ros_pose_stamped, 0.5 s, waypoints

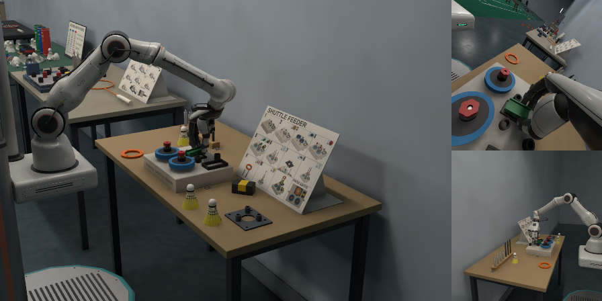R 611 -109 102, -2 0 -100, 0 100 0, 31, tips 22 40 176, 34 93 178, 9 93 178, -14 61 79, -31 59 72. Base. Camera -409 -1990 875, 49 80 -35, 86 -52 0
pose: {position: {x: 0.6110, y: -0.1090, z: 0.1018}, orientation: {x: 0.000, y: -1.000, z: 0.002, w: 0.011}}
gripper: {position: 0.0312}
thumb: {thumb_x: 0.0216, thumb_y: 0.0402, thumb_z: 0.1761}
index: {index_x: 0.0337, index_y: 0.0925, index_z: 0.1777}
middle: {middle_x: 0.0089, middle_y: 0.0928, middle_z: 0.1775}
ring: {ring_x: -0.0142, ring_y: 0.0610, ring_z: 0.0793}
little: {little_x: -0.0311, little_y: 0.0591, little_z: 0.0724}
base: {forward: 0.0000, left: 0.0000, turn_left: 0.000}

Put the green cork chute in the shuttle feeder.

pose: {position: {x: 0.6117, y: -0.1085, z: 0.0961}, orientation: {x: 0.012, y: -0.996, z: 0.024, w: 0.089}}
gripper: {position: 0.0165}
thumb: {thumb_x: 0.0230, thumb_y: 0.0533, thumb_z: 0.1730}
index: {index_x: 0.0331, index_y: 0.0855, index_z: 0.1759}
middle: {middle_x: 0.0082, middle_y: 0.0867, middle_z: 0.1755}
ring: {ring_x: -0.0148, ring_y: 0.0608, ring_z: 0.0790}
little: {little_x: -0.0304, little_y: 0.0586, little_z: 0.0729}
base: {forward: 0.0000, left: 0.0001, turn_left: 0.000}
